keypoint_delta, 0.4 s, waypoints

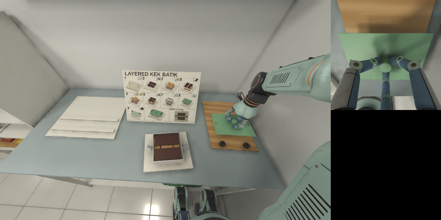R 371 497 334, 0 100 0, 83 0 -56, 22, tips 0 -20 146, 16 9 146, -17 10 146. Base. Camera 1400, 0 76 64, 100 0 0

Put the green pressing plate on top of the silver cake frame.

R428443476513500492488500509t500512495i486492492m515491492 B500500500
